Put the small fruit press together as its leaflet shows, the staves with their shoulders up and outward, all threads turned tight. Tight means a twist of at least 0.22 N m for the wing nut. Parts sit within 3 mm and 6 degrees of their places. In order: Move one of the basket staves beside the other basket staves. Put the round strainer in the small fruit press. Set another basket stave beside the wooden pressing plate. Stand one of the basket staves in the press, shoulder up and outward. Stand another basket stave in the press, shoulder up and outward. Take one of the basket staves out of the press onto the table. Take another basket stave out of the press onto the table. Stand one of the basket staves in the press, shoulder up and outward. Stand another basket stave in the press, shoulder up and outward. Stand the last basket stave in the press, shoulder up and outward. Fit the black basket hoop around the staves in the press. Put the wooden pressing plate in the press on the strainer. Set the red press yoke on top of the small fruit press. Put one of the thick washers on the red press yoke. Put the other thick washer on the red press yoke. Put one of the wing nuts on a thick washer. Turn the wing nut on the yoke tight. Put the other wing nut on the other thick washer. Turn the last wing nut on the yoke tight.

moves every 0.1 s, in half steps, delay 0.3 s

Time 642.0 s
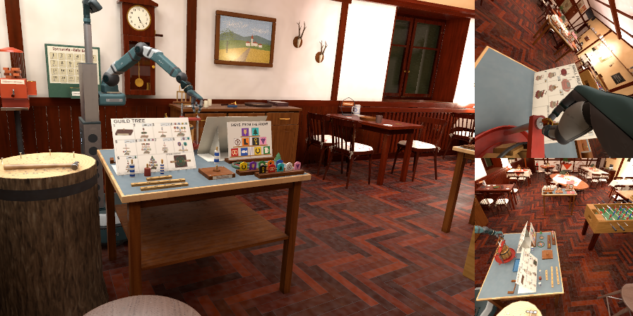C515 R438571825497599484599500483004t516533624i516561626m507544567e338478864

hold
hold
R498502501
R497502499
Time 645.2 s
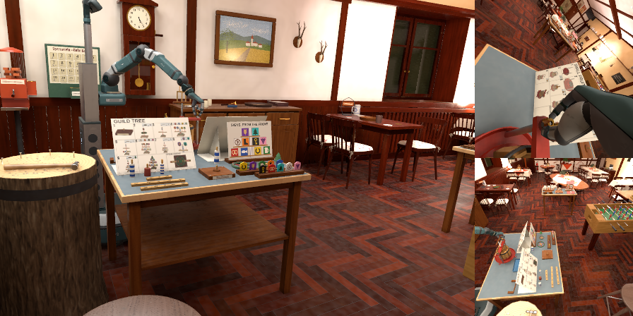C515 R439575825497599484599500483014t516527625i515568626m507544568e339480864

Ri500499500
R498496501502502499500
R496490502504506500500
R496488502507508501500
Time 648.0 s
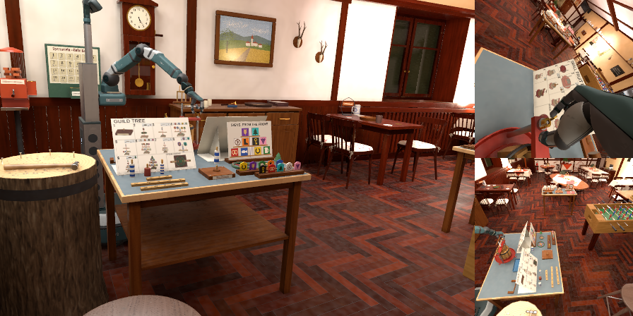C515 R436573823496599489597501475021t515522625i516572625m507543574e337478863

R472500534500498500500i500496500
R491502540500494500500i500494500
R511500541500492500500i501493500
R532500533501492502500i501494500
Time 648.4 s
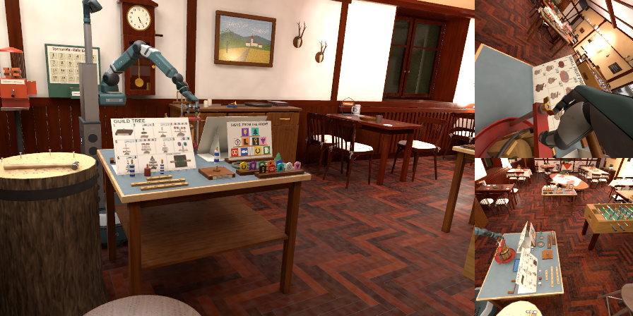C515 R428573824496599489597501474024t515522625i514578625m507543574e333472865

R543502519501494502500i502496500
R546504498
R539502481500500500500
R523500466500504500500i500503500
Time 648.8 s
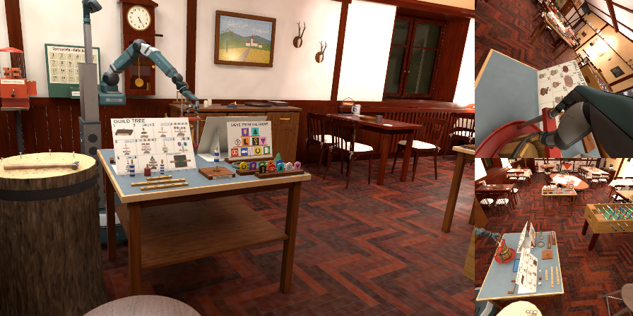C515 R431573831496599489598501479020t515521625i515570625m507543574e335473867

R506500457499506498500i500504500
R485500461499508498500i499505500
R467500469500508500500i499505500
R456500488i498503500
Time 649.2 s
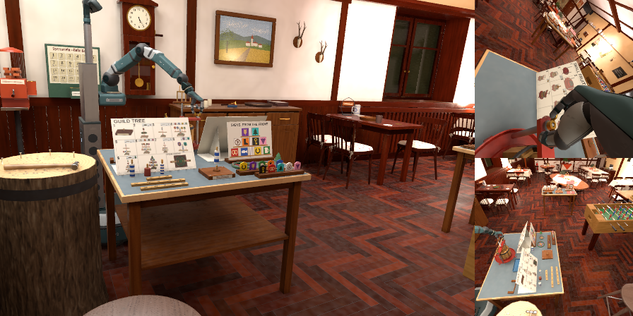C515 R438573826496599489597502478019t515521625i516567625m507543574e339479864

R454500507
R465500524500498500500
R477500536500496500500i500496500
R498500541500494500500i501495500
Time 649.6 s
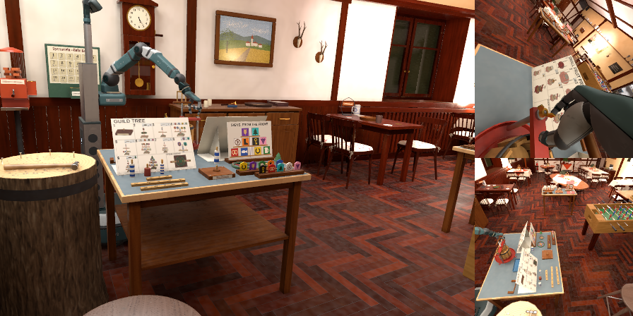C515 R431573822496599489596501474023t515522625i515576625m507543574e335474863

R518500540500492500500i502494500
R535502530i502495500
R546502513501496502500i501497500
R545502491
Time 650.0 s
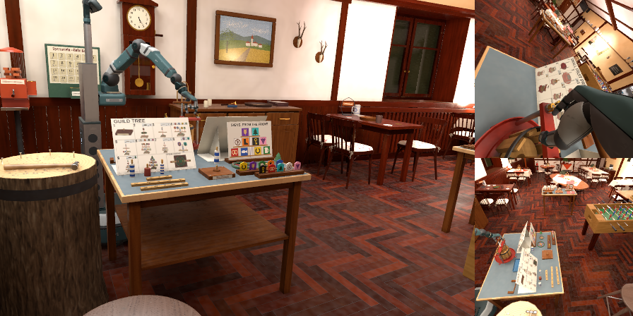C515 R428573828497599488597500477022t515522625i514574625m507543574e333471866

R536502473500502500500i500502501
R517502463500504500500i500504501
R499500458500506500500
R477500462499506498500i500505500
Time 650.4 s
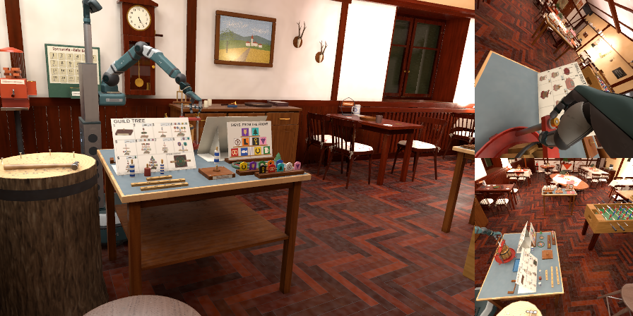C515 R436573829496599489598501479019t515521625i516568625m507543574e338478865

R463500474499506498500i499504500
R458500496
R461500515
R472500529500498500500i500497499
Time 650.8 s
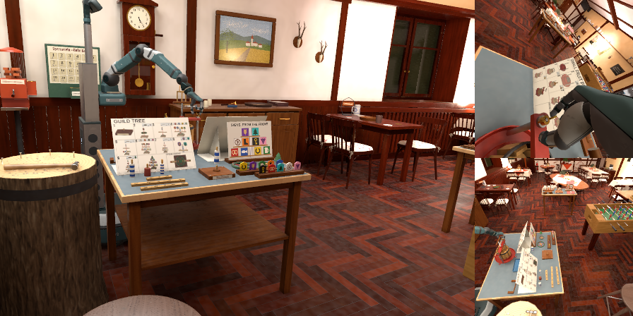C515 R435574822496599489597501475022t515522625i516573626m507543574e337477863

R486500534501496502500i500495499
R494500525501496502500i501493499
Ri501493500
Ri501494500
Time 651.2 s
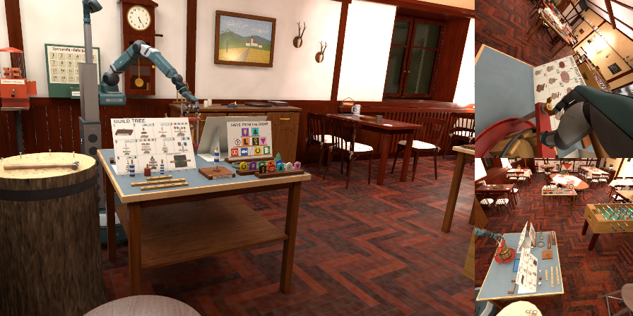C515 R428574825497599489597500475024t515522625i514578626m507543574e333472865

hold
R503500505
R506500513500498500500
R512500521500496500500
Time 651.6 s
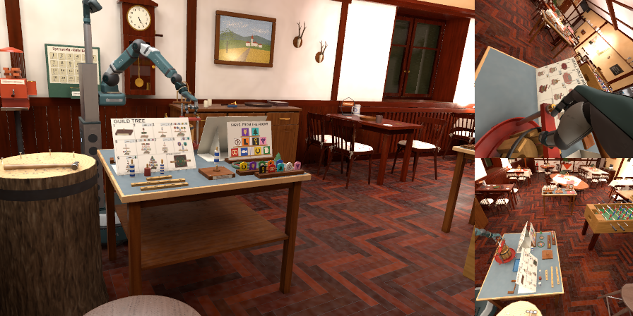C515 R427573827496599489597501476021t515521625i515571625m507543574e333472865

R519502520500496500500i501499500
R523502515500496500500i501500500
R526502507500496500500i501502500
R528500502i501503500
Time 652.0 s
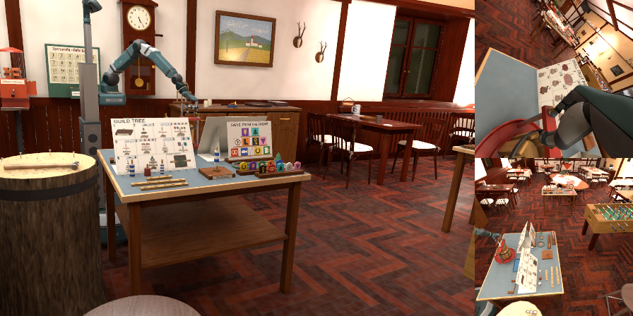C515 R429573830496599489597501477020t515521625i515569625m507543574e334472866

R526502494i501504500
R522500487500500500500i500505501
R516500479500502500500i499505501
R512500474i499505501
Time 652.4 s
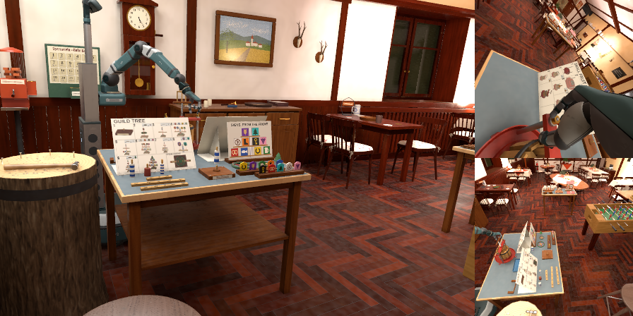C515 R434574831497599489598501479019t515522625i516568625m507543574e337476866

R503500474500504500500i499504500
R496500473500504500500i499504500
R488500475499504498500
R480500478500504500500i499502500
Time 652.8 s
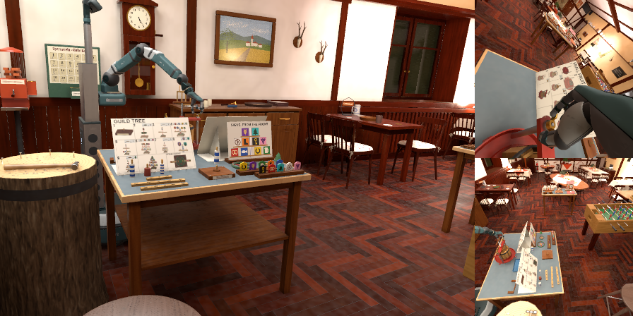C515 R438574827496599488598501478021t515522625i516571625m507543574e339479864

R477500485500504500500i499501500
R474500493500504500500i499499500
R470500502i499498500
R468500511i499496500
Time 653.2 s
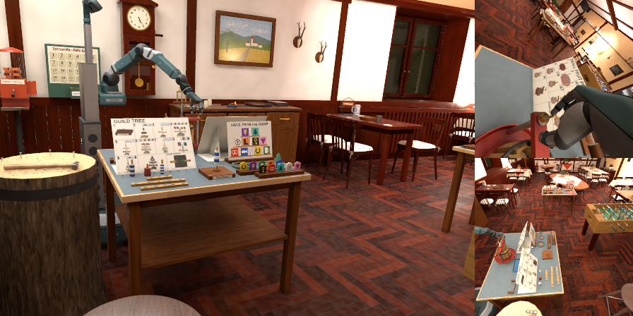C515 R435574822496599489597501475023t515522625i516576625m507543574e337478863

R472500525500498500500i500494500
R478500533501496502500i501491500
R486502527i502487499
Ri503482499
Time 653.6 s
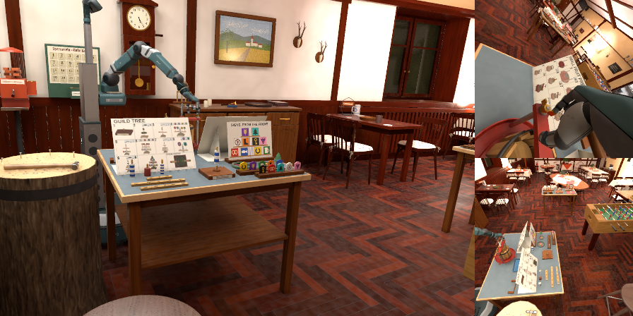C515 R429574823497599489597500474026t515521625i513581626m507543574e334473864

R496502520i504478498
Ri504475498
Ri505473497
R498502523i505471496
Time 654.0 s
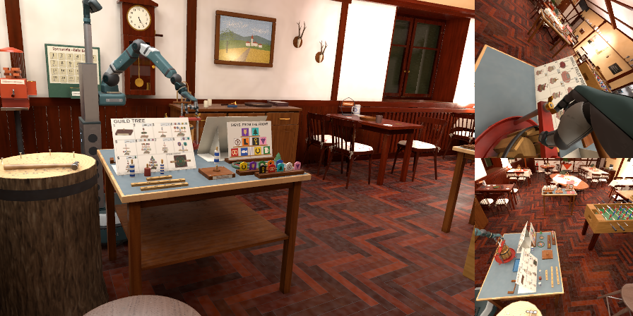C515 R427574825497599489597500474028t515521625i512586626m507543574e333472865

R497502526498496501500i506469495
R497502530498494501500i506468494
R499500534499494503500i506467493
R499500534i506467492
